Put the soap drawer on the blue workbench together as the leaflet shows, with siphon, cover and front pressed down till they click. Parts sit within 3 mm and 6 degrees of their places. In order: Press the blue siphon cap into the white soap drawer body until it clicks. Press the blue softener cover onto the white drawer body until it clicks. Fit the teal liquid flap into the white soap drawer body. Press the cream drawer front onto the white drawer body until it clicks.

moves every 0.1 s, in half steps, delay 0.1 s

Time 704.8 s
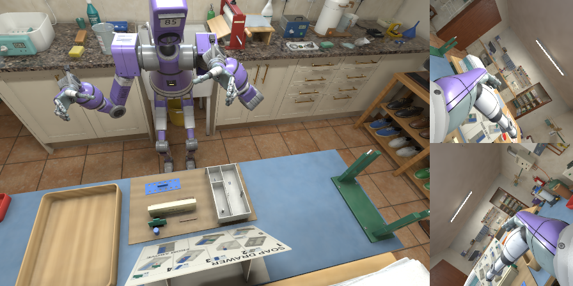C550 R380642405589490456455491411096t515488623i521606624m504606625r487607622e370714481 L502601387450497413413498550096t515512623i521394624m504394625r487393622e550659453

hold
R500494500e490492509 L500494500e486508491
R500482500e477476526 L499480502e459518478
R499468502e470458534 L499466504e440514471
R499454502498500499500e466446531 L499452502498500499500e434500471
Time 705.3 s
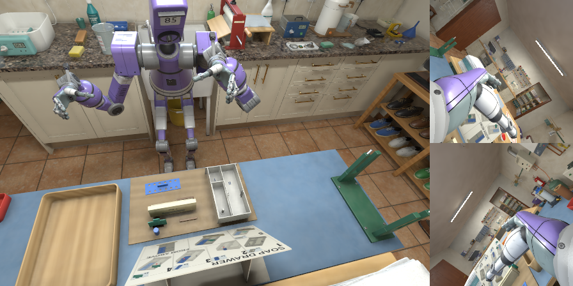C550 R380639405589490456455490411096t515488623i521606624m504606625r487607622e367712484 L502598387450497413413498550096t515512623i521394624m504394625r487393622e546661451

R499444502e463442523 L500442500e432486471
R500450500e471446518 L500450500e442480478
R500460500e485454514 L498462499e457480490
R500460500e487454513 L500460500e458476492
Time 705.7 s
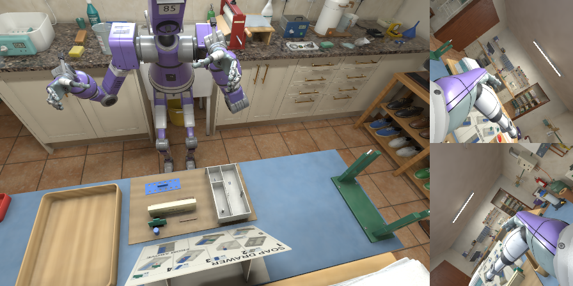C550 R380628405589489456455490411096t515488623i521606624m504606625r487607622e360700489 L502587388450497414414499550096t515512623i521394624m504394625r487393622e533659445

R500460500e487452515 L500458500e456476494
R500460500e489452515 L500460500e453476495
R500462500e488450517 L500464500e446478499
R501472498e494454523 L499474497e440486503
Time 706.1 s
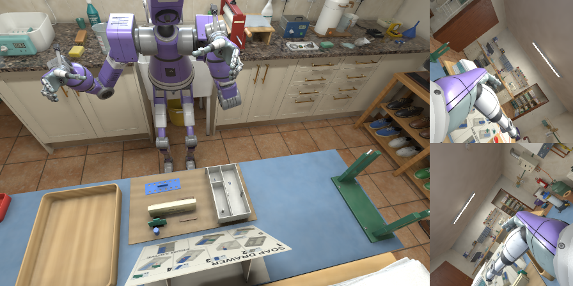C550 R380619405589489456455490411096t515488623i521606624m504606625r487607622e357689492 L502578388450497414414499550096t515512623i521394624m504394625r487393622e523653443

R501490498502500501500e496468524 L499492496502500501500e440500503
Re495486515 L499504496e461506502
Le484504497
R500498500
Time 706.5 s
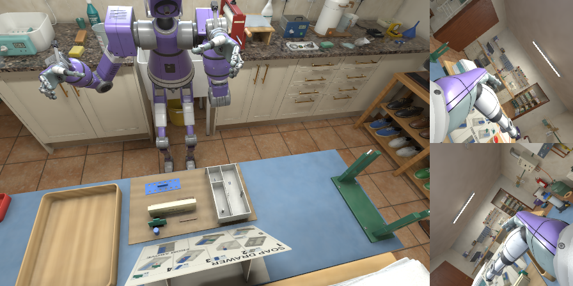C550 R380617405589490456455491411096t515488623i521606624m504606625r487607622e356682496 L502576387450497414414498550096t515512623i521394624m504394625r487393622e512653444

L502496501
hold
B504503505
B513509518
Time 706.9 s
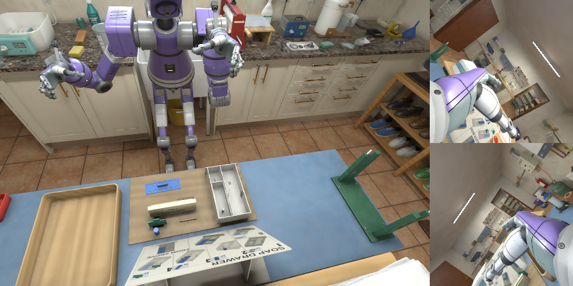C550 R380617405589490456455490411096t515488623i521606624m504606625r487607622e355682496 L502576387450497413413498550096t515512623i521394624m504394625r487393622e512652444

R503500497 B523518534
B532525547
B539530556
B543533561
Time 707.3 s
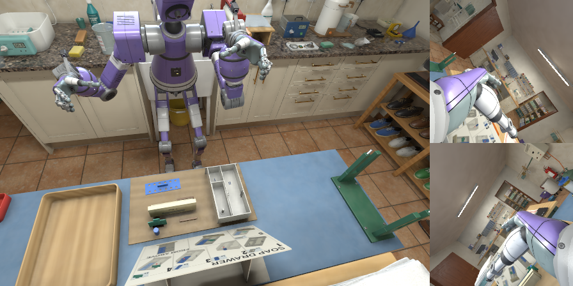C550 R403617389594490466465490407096t515488623i521606624m504606625r487607622e366682480 L527576385460497408408498540096t515512623i521394624m504394625r487393622e527652442

B542534562
B538531556
B532526547
B523518534
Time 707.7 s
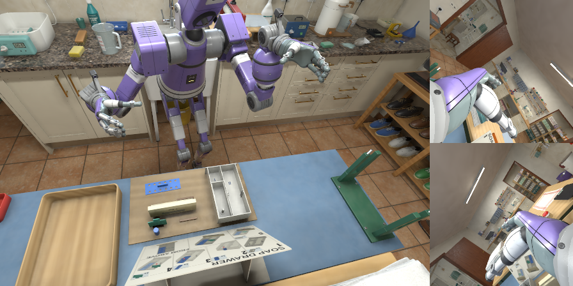C550 R445617368598490483482490402096t515488623i521606624m504606625r487607622e392682452 L568576386477497403403498523096t515512623i521394624m504394625r487393622e557652443

B513509519
hold
hold
hold
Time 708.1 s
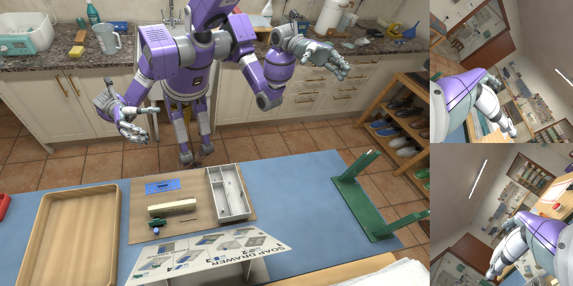C550 R457617364599490488487490401096t515488623i521606624m504606625r487607622e403682442 L578576388481497402402498519096t515512623i521394624m504394625r487393622e568652445

hold
hold
hold
hold
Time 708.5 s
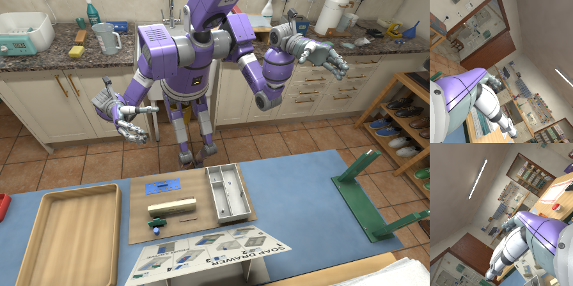C550 R456617364599490488487490401096t515488623i521606624m504606625r487607622e402682443 L577576388481497402402498519096t515512623i521394624m504394625r487393622e568652445

E498500
E482503
E453508
E419514
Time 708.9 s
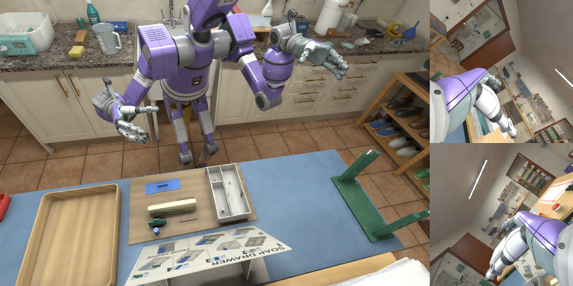C550 R456617364599490488487490401096t515488623i521606624m504606625r487607622e403682443 L577576388481497402402498519096t515512623i521394624m504394625r487393622e568652445

E393519
E384520
E392519
E418514
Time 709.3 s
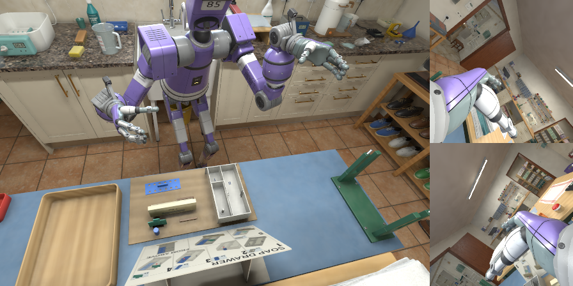C550 R456617364599490488487490401096t515488623i521606624m504606625r487607622e403682443 L577576388481497402402498519096t515512623i521394624m504394625r487393622e568652445

hold
hold
hold
hold
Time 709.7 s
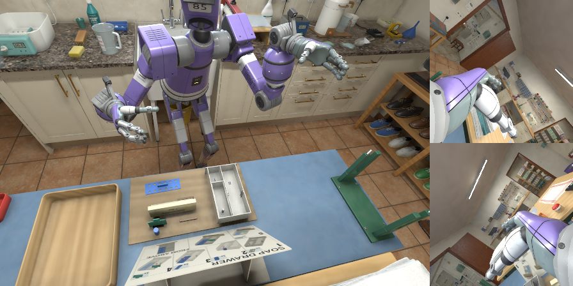C550 R456617364599490488487490401096t515488623i521606624m504606625r487607622e403682443 L577576388481497402402498519096t515512623i521394624m504394625r487393622e568652445

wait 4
Ri498500500m500487500r500495501
Ri496500500m500461491r500472499
Ri495500500m501443468r501440477
Rm502453453r502441452
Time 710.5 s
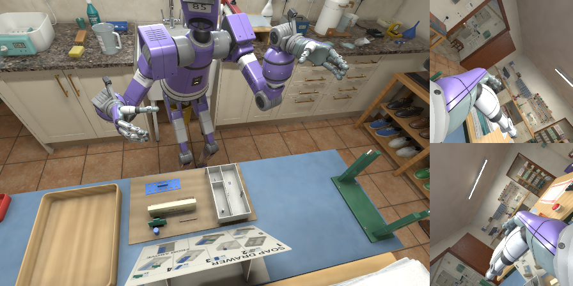C550 R456617364599490488487490401089t515488623i518605624m504579622r487589622e403682443 L577576388481497402402498519096t515512623i521394624m504394625r487393622e568652445

Ri498500500m502476459r505466451
Rr502492467
Rr500499487
Rr500500494
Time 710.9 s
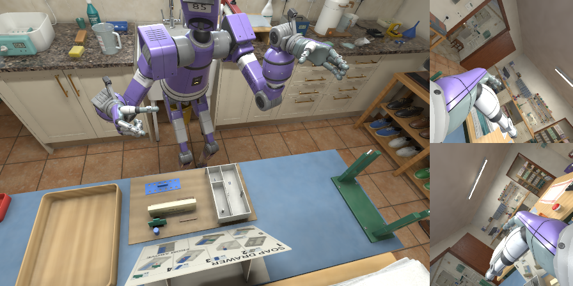C550 R456617364599490488487490401071t515488623i516605624m506543575r490541570e403682443 L577576388481497402402498519096t515512623i521394624m504394625r487393622e568652445

hold
R502496500500498496500r500500499
R506488502502494490500
R508476504503490482500e502500490
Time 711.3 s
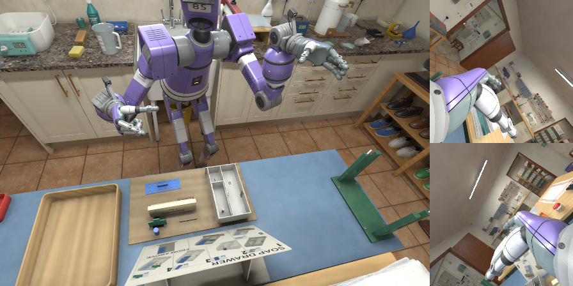C550 R456616365599488489488491401071t515488623i516605624m506543574r490540566e403682442 L577576388481497402402498519096t515512623i521394624m504394625r487393622e568652445

R510464504505486472500e502498488
R510456504507482464500e507498484
R508446504508476454500e511500478
R504438504512470446500e511500474
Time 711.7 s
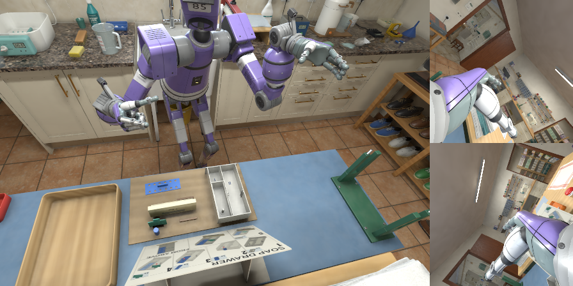C550 R458607366594466500499497400071t515488623i516605624m506543574r490540566e404682439 L577576388481497402402498519096t515512623i521394624m504394625r487393622e568652445

R498434500516466441500e513498470
R490432492522462435500e515496467
R479434483527458429500e517496465
R471436471533452423500e519494461
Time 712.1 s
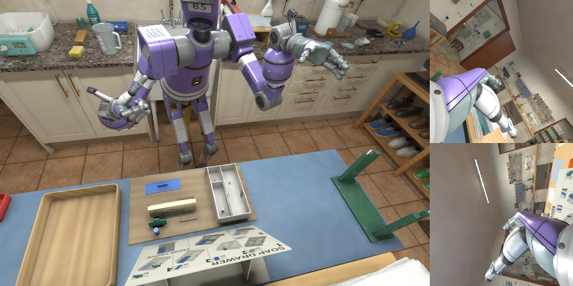C550 R456590366566426514527505404071t515488623i516605624m506543574r490540566e406681433 L577576388482497402402498519096t515512623i521394624m504394625r487393622e568652445

R468446455539450420500e519490459
R468460439547446418500e518488457
R469476419553440418500e518486457
R480496403559438418500e516480455
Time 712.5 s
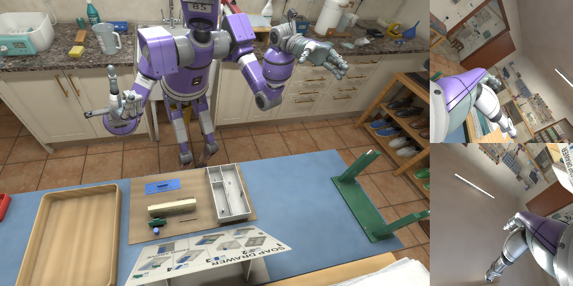C550 R447579354507400500566505425071t515488623i516605624m506543574r490540566e411680424 L577576388482497402402498519096t515512623i521394624m504394625r487393622e568652445

R496518390565438422500e516478455
R518542383573436423500
R542560382579436425500
R566574391585440431500
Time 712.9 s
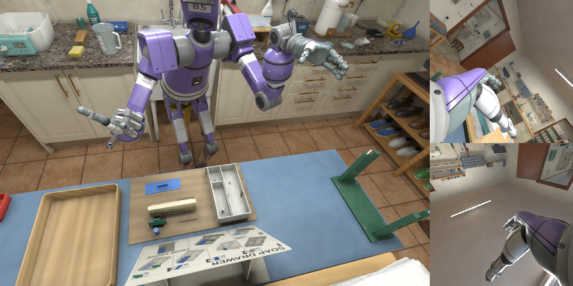C550 R446585328465424445591485462071t515488623i516605624m506543574r490540566e416675414 L577576388482497402402498519096t515512623i521394624m504394625r487393622e568652445

R583576413588446439500e516460451
R598572440588452451500e520456449
R611568472589454463500e520450447
R614568502589456475500e516446451
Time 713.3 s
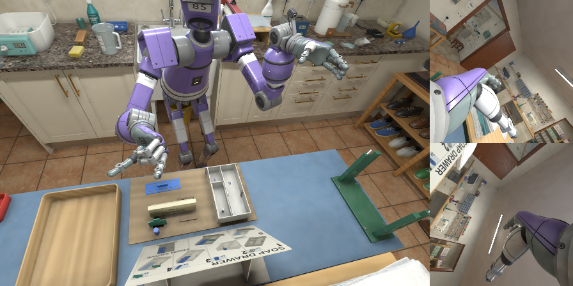C550 R462601310472481406591465480071t515488623i516605624m506543574r490540566e420668403 L577576388482497402402498519096t515512623i521394624m504394625r487393622e568652445

R613568530588458487500e514442453
R602564556584460497500e513442460
R583558577580464507500e513442464
R559552586575466517500e509440468
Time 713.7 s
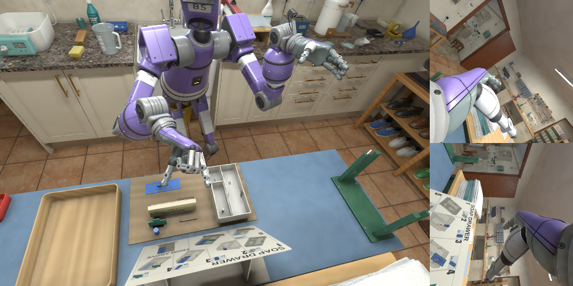C550 R490620318504551414593467485071t515488623i515605624m506543574r490540566e424656393 L577576388482497402402498519096t515512623i521394624m504394625r487393622e568652445

R521560569565468526500e495448476
R471570527551474530500e474458491
R432572489539478525500e458466502
R415564473529482517500e452472508
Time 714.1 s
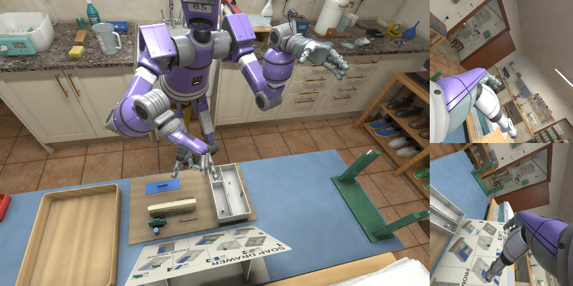C550 R491636330505584445599491495071t515488623i515606624m506543574r490540566e423646389 L577576388481497402402498519096t515512623i521394624m504394625r487393622e568652445

R415556475524484511500e452474510
R421540481520488505500e460476509
R429530485518490501500e468480509
R436524488514492499500e472482509
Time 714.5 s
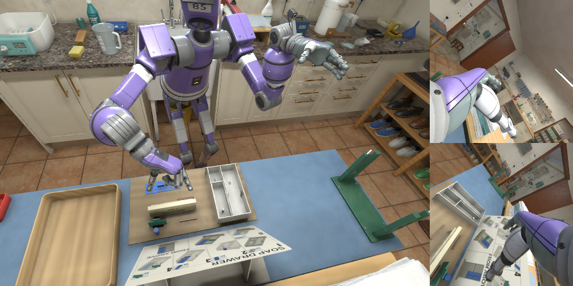C550 R475646326504592460600498504071t515488623i515606624m506543574r490540566e413640391 L577576388481497402402498519096t515512623i521394624m504394625r487393622e568652445

R448516492510496498500e476486509
R458512496508498498500e480488507
R468508497506498498500e486492505
R480504497e492494502
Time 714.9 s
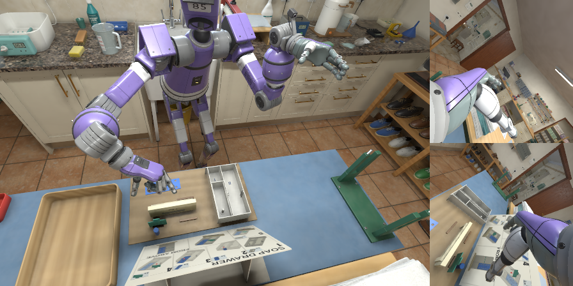C550 R462651324507595469600496509071t515488623i515606624m506543574r490540566e407637393 L577576388481497402402498519096t515512623i521394624m504394625r487393622e568652445

R490502498
R498500500500500500500
R500500500
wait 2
R500512496t500505501i500495501
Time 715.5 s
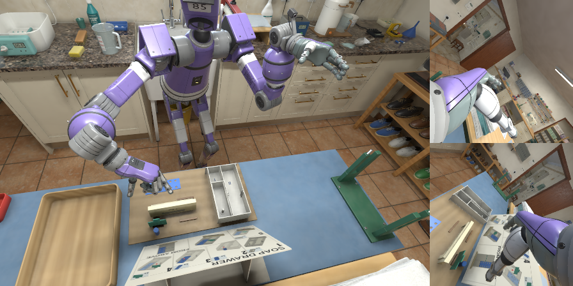C550 R460651324508595469599495509071t515488623i515606624m506543574r490540566e406636393 L577576388481497402402498519096t515512623i521394624m504394625r487393622e568652445

R502526494t500511501i500489501
R502540490t500511501i500489501
R502548488t500513500i500488500
R501558486t500512500i500487500
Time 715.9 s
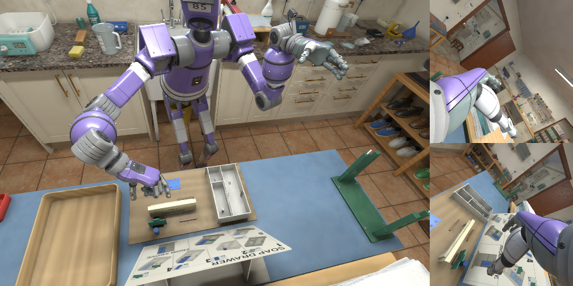C550 R460656322508595470599495509057t515497624i516595625m506543574r490540566e407638394 L577576388481497402402498519096t515512623i521394624m504394625r487393622e568652445

R503564484t500513500i500487500
R503568484t500513500i500487500
R501570482t500512500i500487500
R501570482500500500500t500510500
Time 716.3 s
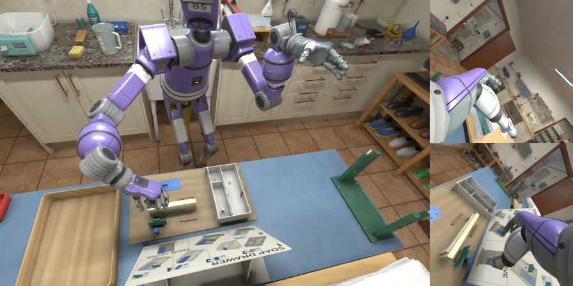C550 R461669319508595470599495509034t515512624i516580625m506543574r490540566e409643394 L577576388481497402402498519096t515512623i521394624m504394625r487393622e568652445

R501570484t500508500i500496500
R503566484t500501500i500497500
R503560486t501513497i501484496m500500498r500500498
R502552488t500501500i499499500m500501500r500501500
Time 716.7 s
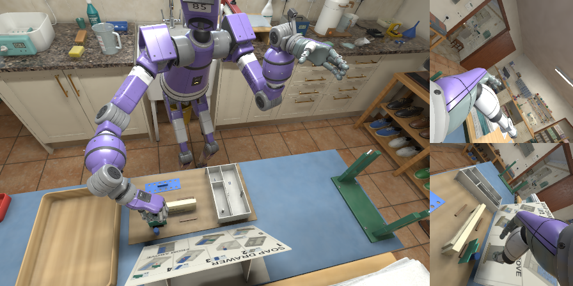C550 R461684315508595470599495509020t515522624i516571625m506543574r490540566e414648393 L577576388481497402402498519096t515512623i521394624m504394625r487393622e568652445

R502542490t501511498i501492498m500500499r500500499
R502534492t499496501i499508502m500500501r500500501
R502524494
R500512496t499494501
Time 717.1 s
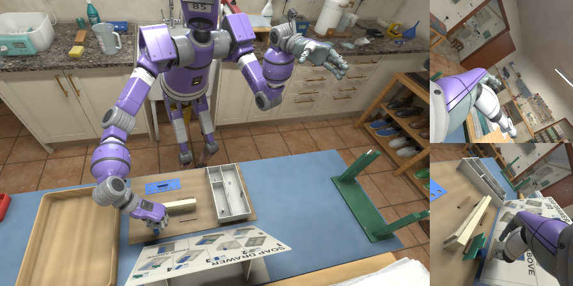C550 R462694313508595470599495509008t516530623i516564624m506543573r490540565e418650393 L577576388481497402402498519096t515512623i521394624m504394625r487393622e568652445

hold
hold
R494510502500498500500
R486524505500496500500
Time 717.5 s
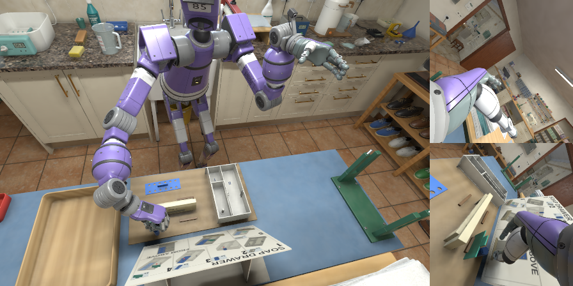C550 R462696313508595470599495509017t515524624i515570625m506543574r490540566e419650392 L577576388481497402402498519096t515512623i521394624m504394625r487393622e568652445

R484538507500496500500
R486546507500496500500
R492540504
R496528500500498500500
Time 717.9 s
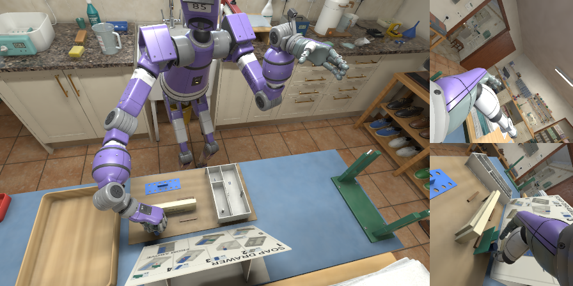C550 R459703314509595470599495512017t515524624i515570625m506543574r490540566e419652393 L577576388481497402402498519096t515512623i521394624m504394625r487393622e568652445

R498514500
R500504500
hold
hold
hold
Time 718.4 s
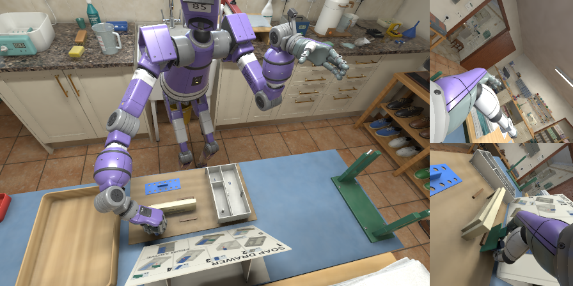C550 R458707314509595470599495513017t515524624i515570625m506543574r490540566e421653393 L577576388481497402402498519096t515512623i521394624m504394625r487393622e568652445

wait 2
R500494502
R500490502
R500492502
hold
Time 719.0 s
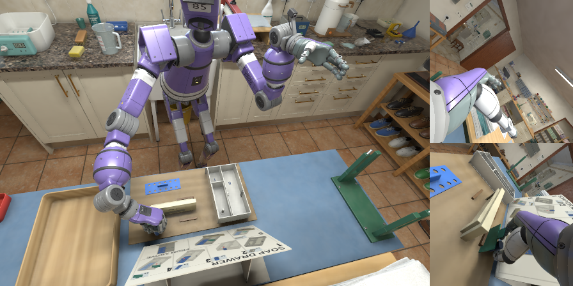C550 R458706314509595470599495513017t515524624i515570625m506543574r490540566e420653393 L577576388481497402402498519096t515512623i521394624m504394625r487393622e568652445

R500500500
hold
Rt500503500i500497500
Rt500505500i500495500
hold
Rt500504500i500495500
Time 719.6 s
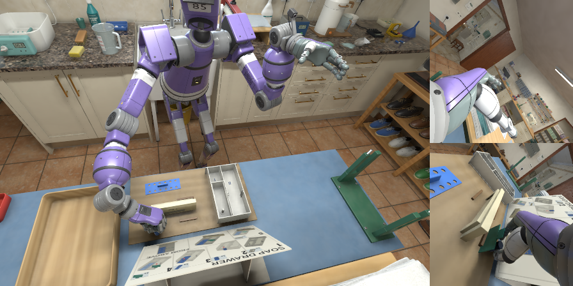C550 R458706314509595470599495513014t515526624i515568625m506543574r490540566e420653393 L577576388481497402402498519096t515512623i521394624m504394625r487393622e568652445

Rt500503500i500495500
Rt500503500i500495500
Rt500503500i500495500
Rt500499500i500498500
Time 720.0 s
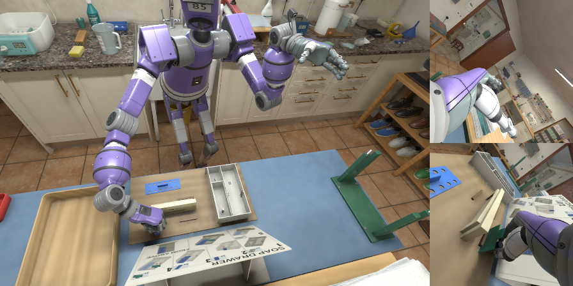C550 R458706314509595470599495513007t515530624i515562626m506543574r490540566e420653393 L577576388481497402402498519096t515512623i521394624m504394625r487393622e568652445

Rt500505499i501493498m500500499r500500499
Rt501512496i502488495m500500497r500500497
Rt502518495i503484494
Rm500500497r500500497
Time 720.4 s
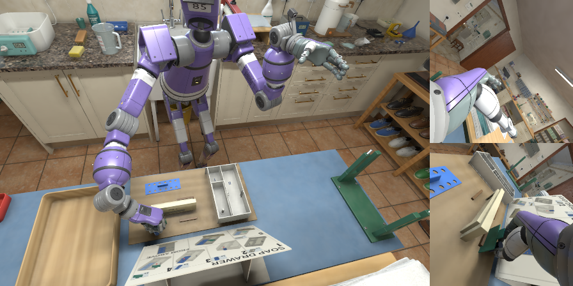C550 R458706314509595470599495513005t515531624i516559625m506543573r490540565e420653393 L577576388481497402402498519096t515512623i521394624m504394625r487393622e568652445

Rt502517495m500500497r500500497
Rm500500497
Rm500500497r500500497
R500496500500502500500m500500497r500501497
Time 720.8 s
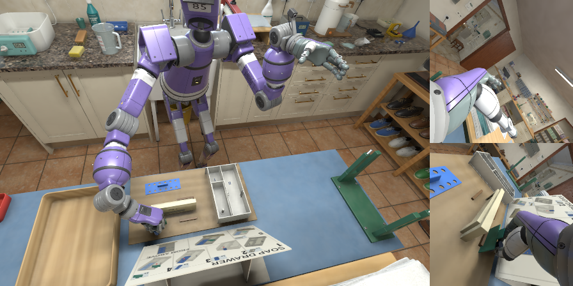C550 R458706314509595470599495513004t515532624i516559625m507544569r490540561e420653393 L577576388481497402402498519096t515512623i521394624m504394625r487393622e568652445

R502478500500506500500
R506458502500514500500m500500497r500501498e466492509
R524442507500528502500
R549438518500540502500m500500497r500501498
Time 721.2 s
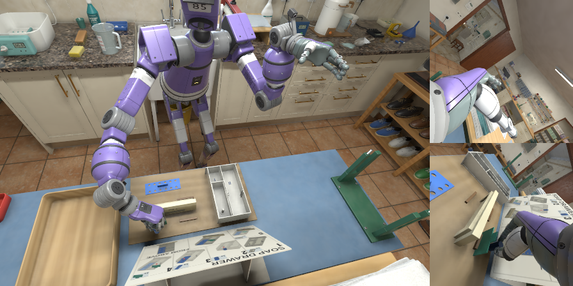C550 R459699314506595470600495505004t515532624i516559625m507544566r490542558e416652395 L577576388481497402402498519096t515512623i521394624m504394625r487393622e568652445

R581452529500552500500
R607474536500558498500
R622484540500562498500m500501499r500501499
R622484540500564498500
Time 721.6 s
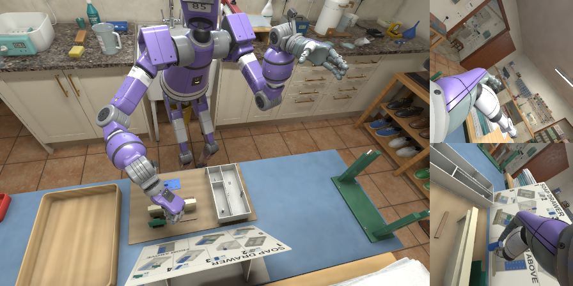C550 R477691321493595470594496467004t515532624i516559625m507544563r490542556e410653398 L577576388481497402402498519096t515512623i521394624m504394625r487393622e568652445

R615482536500564498500
R615482534498564498500
R615482534498564498500
R609488534500562500500
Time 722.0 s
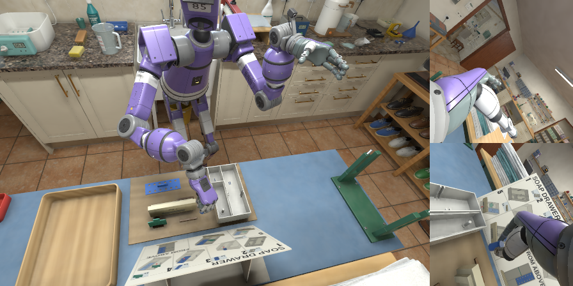C550 R502687329481595475569495427004t515532624i516559625m507545563r490543555e429660395 L577576388482497402402498519096t515512623i521394624m504394625r487393622e568652445

R593508529500558500500
R569530519500548502500
R538542513500534502500
R514540505498520502500
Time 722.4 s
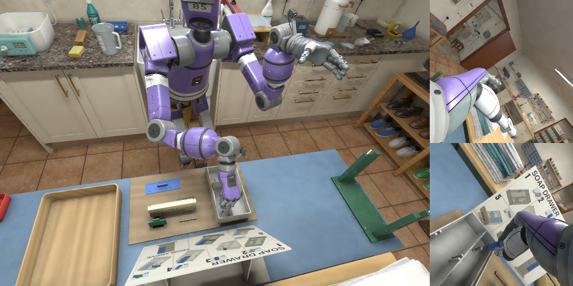C550 R520690335473595485536495407004t515532624i516559625m507545563r490543555e455663395 L577576388482497402402498518096t515512623i521394624m504394625r487393622e568652445

R500526502
R500510500500502500500
hold
R500500500
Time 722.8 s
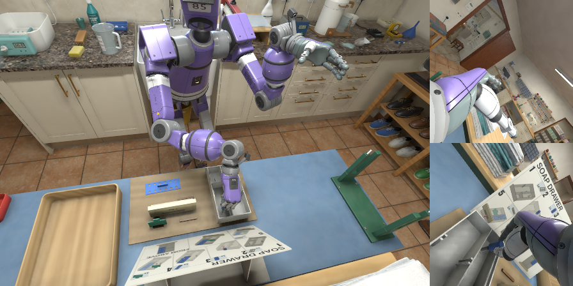C550 R521695336472595486530495405004t515532624i516559625m507545563r490543555e460664397 L577576388481497402402498519096t515512623i521394624m504394625r487393622e568652445

hold
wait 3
Rt503516495
R500504500504500500500
R500506500506500502500
